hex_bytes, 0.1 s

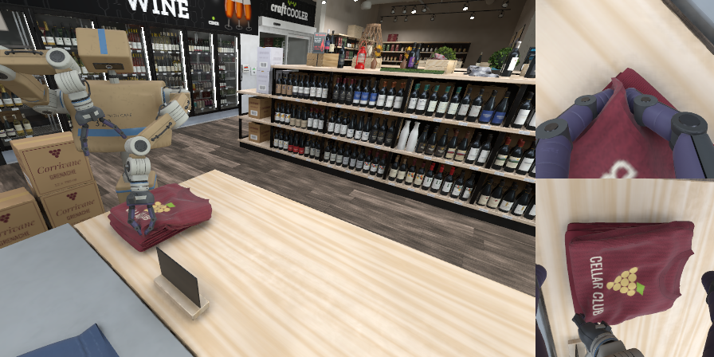R -626 327 947, 15 97 18, 60 -24 77, 126, tips 0 -74 146, 0 74 147. L -438 585 740, 7 91 -40, -99 0 -17, 1, tips 0 5 147, 0 -13 148. Base. Camera 1469, 1 44 90, 100 -3 0

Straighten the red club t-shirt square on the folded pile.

80080080080080080000080080080080080080081A81F805800800800FFF800800800800800800800800800
